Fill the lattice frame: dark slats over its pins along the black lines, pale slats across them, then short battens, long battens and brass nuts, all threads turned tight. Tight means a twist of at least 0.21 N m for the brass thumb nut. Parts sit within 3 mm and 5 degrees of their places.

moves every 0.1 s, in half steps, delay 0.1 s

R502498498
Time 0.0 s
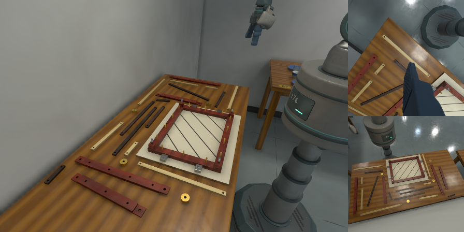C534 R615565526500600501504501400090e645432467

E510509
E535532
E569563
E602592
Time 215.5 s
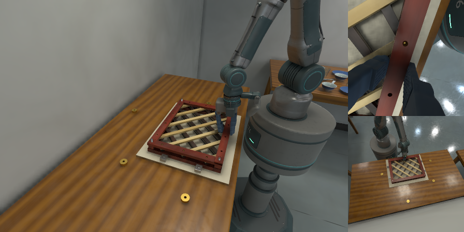C534 R565630410513599496592487464029e597481426

hold
R501502502
hold
R503502501
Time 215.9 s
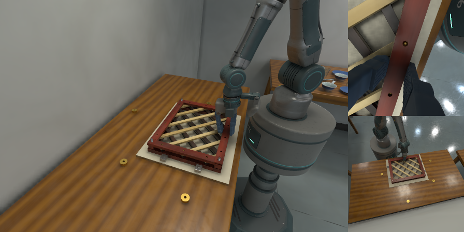C534 R565631411513599496592487464029e596481426

hold
hold
hold
R500498500500500500510
R500498500500500500508
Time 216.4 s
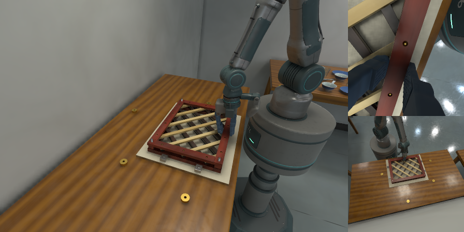C534 R565631411513599496592487464029e596482425

hold
R503498501
hold
hold
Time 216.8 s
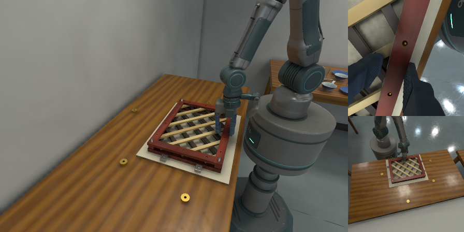C534 R565631411513599496592487464039e596482425

hold
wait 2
R501492502
R501482502
R499466498
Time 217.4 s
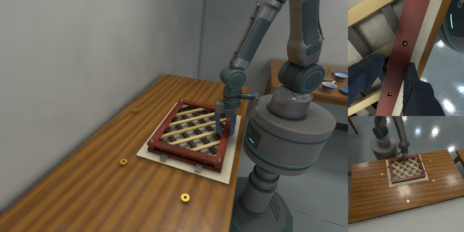C534 R565630411513599496592487464037e597481426

R497454492500496500500
R483458476500484500500
R468472456500470500500
R448488430500454500500
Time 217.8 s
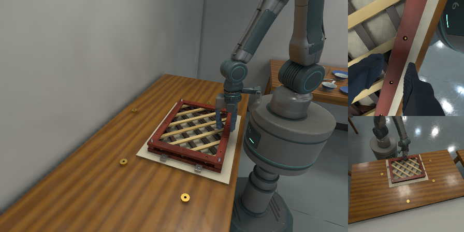C534 R563623408513599497595487470037e602479426

R434496413500444502500
R427500401498438502500
R426500399498436502500
R425500399498434502500
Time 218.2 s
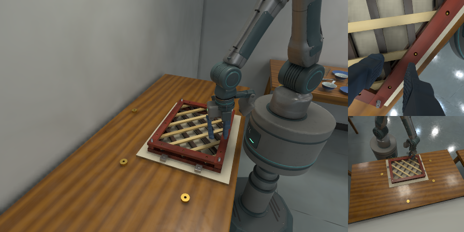C534 R551622392513599502599487503037e595483417

R425498399497434504500
R424498399495434503500
R424502399497436503500
R424516400496436502500
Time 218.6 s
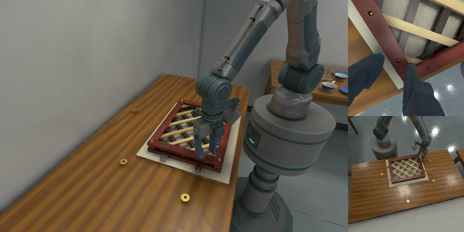C534 R534622369510599506585488552037e584495402

R427530401495436504500
R433546410494442503500
R444554425497452503500
R464546452497468502500
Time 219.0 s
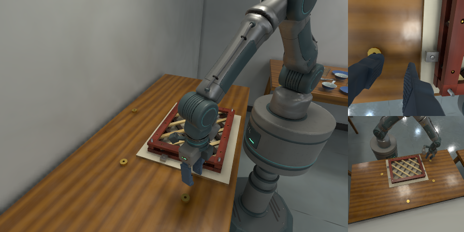C534 R521627352506599508559490580037e576506392

R481528476497482502500
R493508495
hold
hold
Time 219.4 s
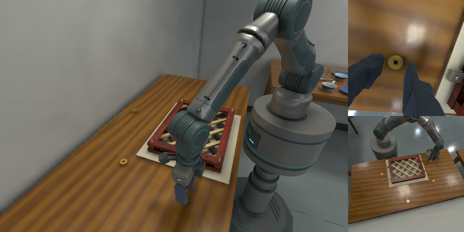C534 R515634344504600508546491588037e572514387

hold
hold
hold
R502496504
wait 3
R504506503
R504514503
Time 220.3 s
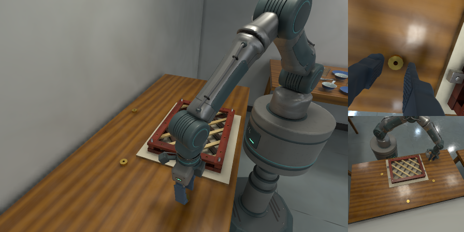C534 R515634345504600508546491588037e572514387

R504524503
R501526502
R501524502
R501520502
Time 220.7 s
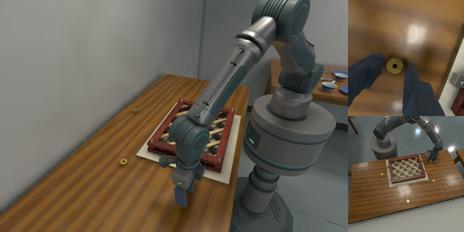C534 R515639345504600508546491588037e571516386

R503514501
R503508501
hold
hold
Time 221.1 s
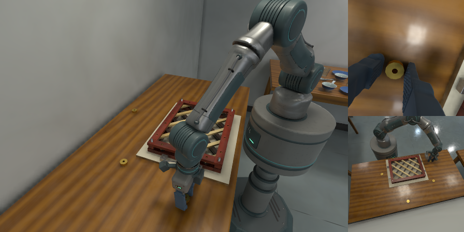C534 R515642345504600508546491588037e570518385

hold
R502498504500500500480
hold
hold
hold
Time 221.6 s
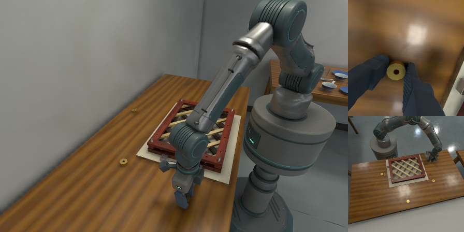C534 R515643345504600508546491588028e570518385

hold
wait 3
R503490501
R504480505498498501500
R513460514499488503500
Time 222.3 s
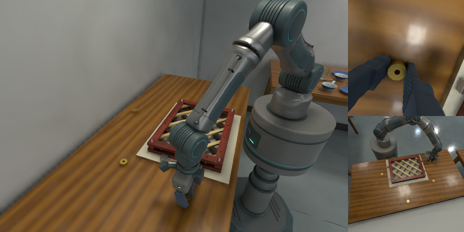C534 R515641345504600508546491588028e570517386

R525442528501474502500
R546426547500452500500
R562422564502436499500
R572430575502426499500
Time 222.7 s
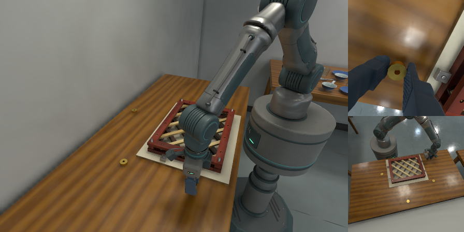C534 R523629353501600508518492598028e579503393

R576444579502420500500
R574466576500420500500
R568484572500426500500
R555498558502444499500
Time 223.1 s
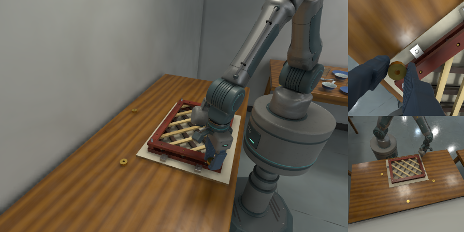C534 R536622366496600508471491595028e590491401

R538502539503462499500
R521502520501480498500
R508500510500492500500
R502496504
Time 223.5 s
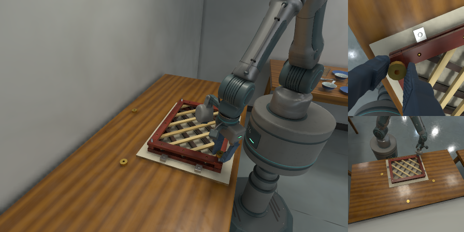C534 R543623373495600508449491585028e595487406

hold
hold
hold
R502502501
R503508502
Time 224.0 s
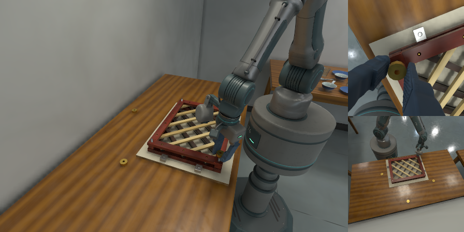C534 R543622373494600508449490585028e595487406

R503508502
R502506504
R501504503
R501506503
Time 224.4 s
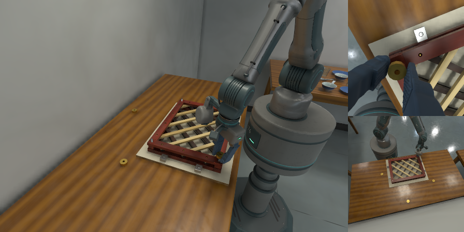C534 R543624373494600508449490585028e594487405

R502508501
R503510502
R503506502
R502502501
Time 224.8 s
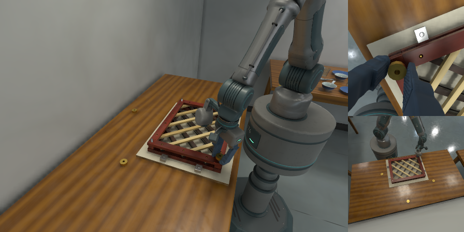C534 R543626373494600508449490585028e593488404

R502500501
R503502502
hold
hold
R505502503500522500500
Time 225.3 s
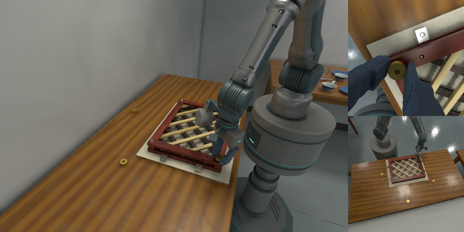C534 R543627373494600508449490585028e593489404

R508502505500548500500
R513500505500580500500
R516500503500604500500
R516500500500616500500
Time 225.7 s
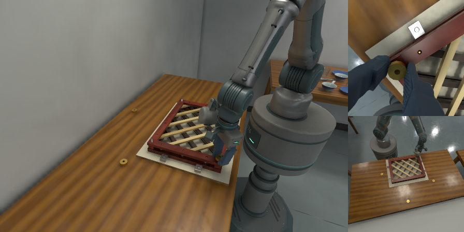C534 R544627374497600509485491598028e592489404

R516498497500620500500
R515498494500620500500
R514498491500620500500
R512498488500618500500
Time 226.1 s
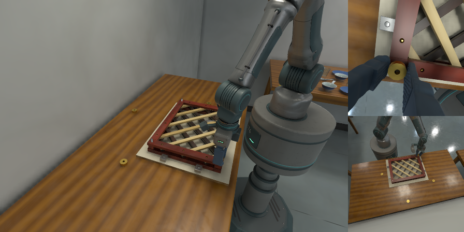C534 R547627373505600508562491578028e591489404

R508498488500618500500
R503498485500620500500
R500498485500620500500
R497498485500620500500
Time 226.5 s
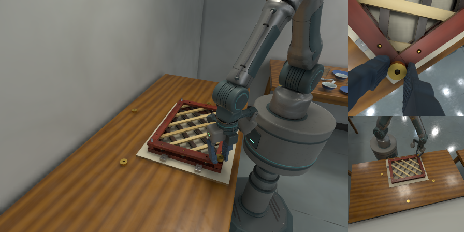C534 R548627371509600503598491518028e591490404

R494498486500618500500
R491498487500618500500
R489498489500618500500
R485498493498620501500
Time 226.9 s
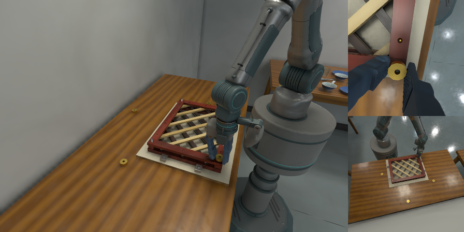C534 R548627368508600496580491441028e591489405

R483498495499620501500
R482498498501618503500
R482498502501618503500
R483498506500618502500
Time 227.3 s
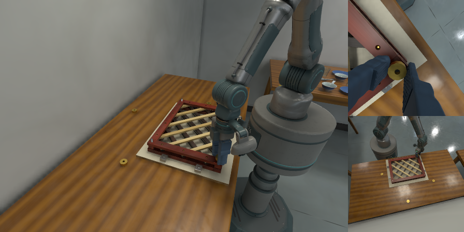C534 R545627366503600491511491401028e591489406

R485498509500620502500
R487498512501618502500
R488498515501618502500
R491498518501618502500
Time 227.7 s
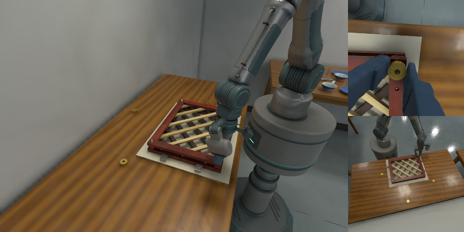C534 R542627367495600493428491431028e592488406

R495498519502620501500
R499498520501618503500
R501498519501614502500
R503498516502596502500
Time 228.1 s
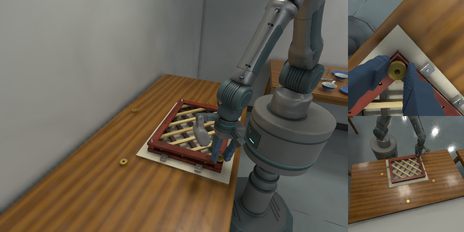C534 R541627370491600499401491505028e593488405

R503498512502572502500
R502498508501540502500
hold
hold
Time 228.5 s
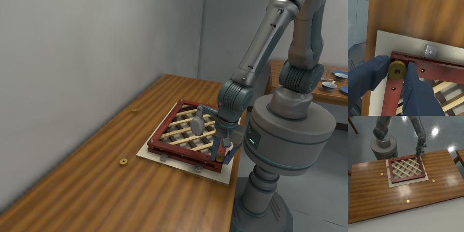C534 R541627372492600503411491545028e593488405

hold
R498498505501500502513
R496498504501496502500
R492498502500478500500
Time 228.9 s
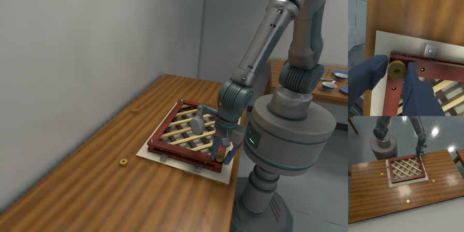C534 R541627372491600504412491546041e593488405

R494498496500454500500
R496498491500424500500
R499498485498402501500
R501496484498390500500
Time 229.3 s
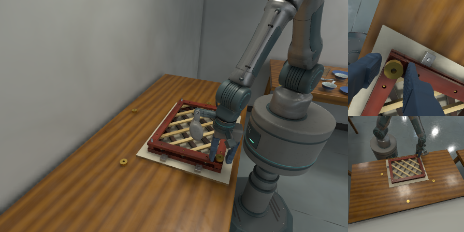C534 R540627370491600500400491501041e592489405

R504496484498388500500
R509496486498386500500
R513498486498386499500
R515498489500386500500
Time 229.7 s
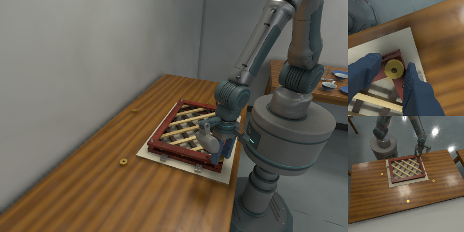C534 R541627367494600493429491430041e592489406

R517498492500386500500
R520496494497386499500
R521496498497388499500
R521498502498388500500
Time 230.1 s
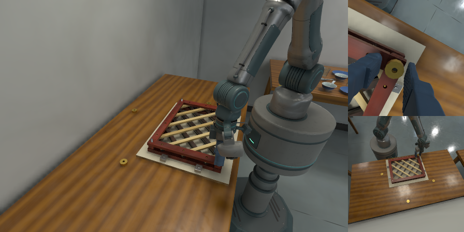C534 R544627365500600491489491401041e591489405

R520498504500386500500
R519498508500386498500
R517498512501386498500
R516498516498388499500
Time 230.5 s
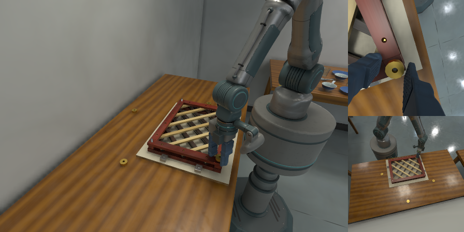C534 R547627366507600494562491422041e591489405

R514498517499388499500
R510496520500388500500
R506498521500386500500
R502498522500386500500
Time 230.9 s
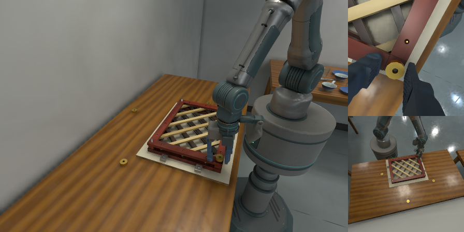C534 R549627369509600500599491489041e591489404

R498498522500386500500
R494496519500388500500
R493496516498388499500
R490498515500388500500
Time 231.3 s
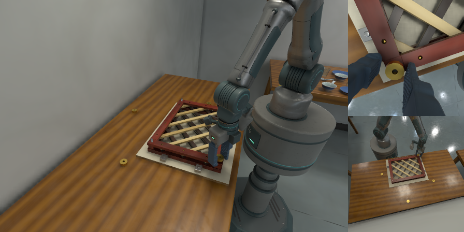C534 R548627373507600507578490562041e591489404

R487498512500386500500
R484498508500386500500
R483498505498392501500
R486498500498410500500
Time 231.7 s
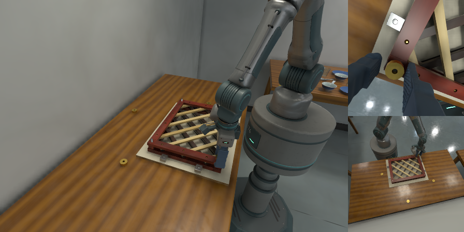C534 R545627375500600510501490600041e592489404

R492496498500434500500
R496496497500462502500
hold
hold
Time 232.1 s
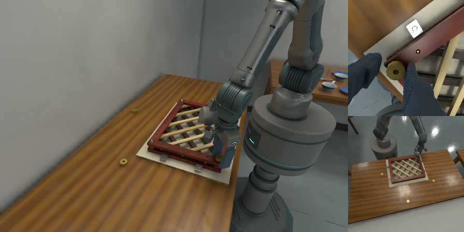C534 R543627374496600509470490595041e592489404

hold
R504498501500502500476
R504498499500504500500
R507498498500522500500
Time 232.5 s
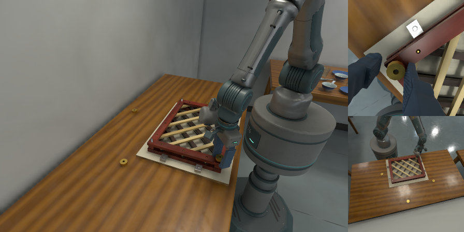C534 R543627374496600509471490595035e592489404

R508498501500546500500
R512498501500576500500
R514498501500598500500
R514498496500610500500
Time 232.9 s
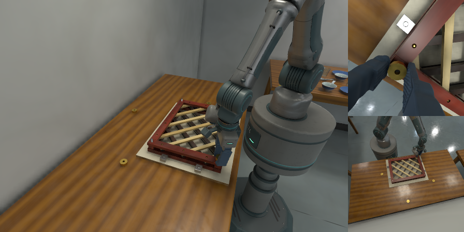C534 R545627374500600510518491598028e592489404

R513498494500612500500
R512498492500614500500
R510498489500614500500
R508498488500614500500
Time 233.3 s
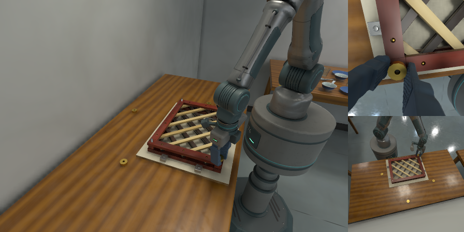C534 R548627372506600507576491564028e591490404

R505496486500612500500
R500496487502612501500
R497498487502612500500
R495496488500612500500
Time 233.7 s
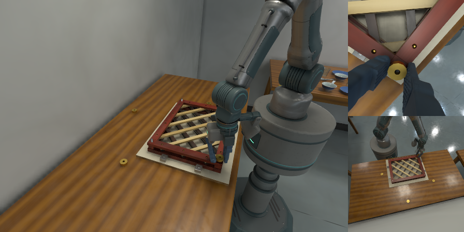C534 R548627369509600501599491492028e590490404

R492496487498612500500
R490496489498614501500
R486498492498614501500
R485498495500614503500
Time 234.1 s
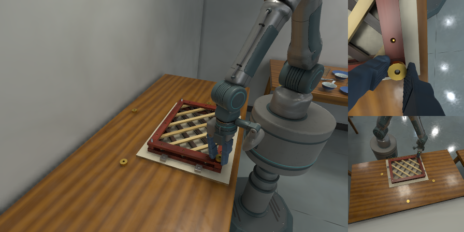C534 R547628367507600493557491418028e590489405

R484498498502612501500
R484496501499612502500
R485496504500612502500
R484496507500612502500
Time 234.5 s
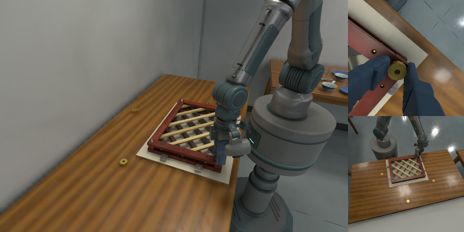C534 R544628366501600491492491401028e591489406

R485496510500612502500
R488496513501612502500
R490496515501612502500
R494496517501612501500
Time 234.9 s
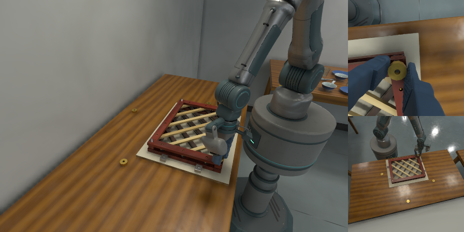C534 R542628368494600494418491443028e592488406

R495496516502612501500
R499496517502614501500
R502496517502610500500
R503496514502592502500
